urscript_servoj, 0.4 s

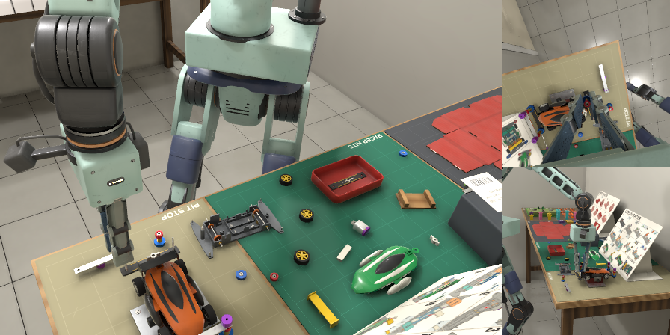R joints 25 49 34 85 -31 56 -117, 600 -30 101, 0 0 -100, -71 -70 0, 18. Torso joints 364. Base. Camera 951 201 576, -76 -12 -64, -21 97 6
servoj([0.4303, 0.8521, 0.5896, 1.4760, -0.5344, 0.9734, -2.0449])
rq_move(222)
set_torso([0.364])
set_base([0.000, 0.000, 0.0000])

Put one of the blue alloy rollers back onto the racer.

servoj([0.4246, 0.8648, 0.5825, 1.4800, -0.5410, 0.9570, -2.0379])
rq_move(255)
